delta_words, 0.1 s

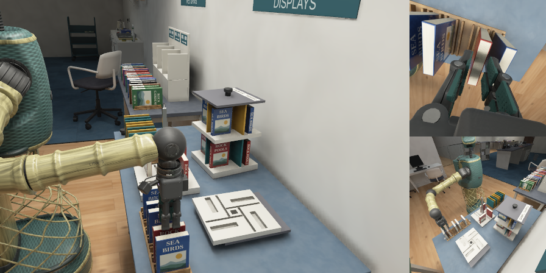R -78 560 720, 0 100 0, 30 0 -95, 27. Base. Camera 725, 1 39 92, 100 -4 0

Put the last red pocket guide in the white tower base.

R down 22 near 1 tipaway 0 B500500500
